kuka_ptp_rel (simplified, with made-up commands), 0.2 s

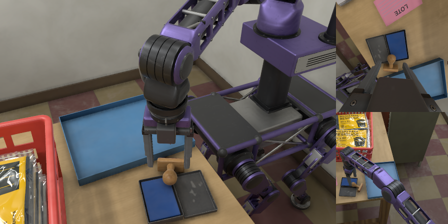R joints -31 70 10 30 -11 84 -25, 597 370 84, -4 -6 -100, 88 -48 0, 62. Torso joints 64. Camera 780 773 564, -32 -71 -62, -91 42 -1

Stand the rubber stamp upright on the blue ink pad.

PTP_REL {A1 -0.11, A2 0.29, A3 -0.04, A4 -0.55, A5 -0.11, A6 0.38, A7 -0.43}
